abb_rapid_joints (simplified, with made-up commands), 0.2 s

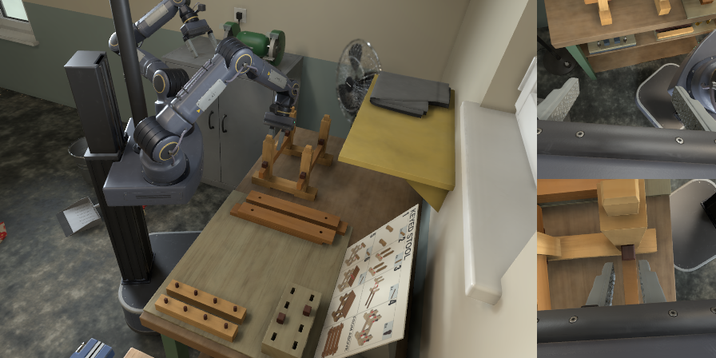R joints -38 62 -9 73 -20 81 161, 448 2 151, -21 -39 -90, -89 46 0, 28. L joints -45 -66 -31 112 -31 99 -39, 191 383 375, 43 -44 -79, -71 -70 0, 110. Torso joints 564. Base. Camera 265 -1164 928, 11 77 -62, 99 -10 5
T_ROB_R: MoveAbsJ [-38.4,62.4,-9.1,73.4,-19.8,80.6,161.2], v10, fine, tool0;
T_ROB_R: g_MoveTo 28.0;
T_ROB_L: MoveAbsJ [-44.9,-65.9,-31.0,111.5,-31.2,98.6,-39.4], v10, fine, tool0;
T_ROB_L: g_MoveTo 109.7;
Set_torso [563.5];
Set_base [0.0,0.0,0.0];

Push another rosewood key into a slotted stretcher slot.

T_ROB_R: MoveAbsJ [-35.4,54.5,-8.6,76.3,-19.4,75.9,157.1], v300, fine, tool0;
T_ROB_R: g_MoveTo 31.0;
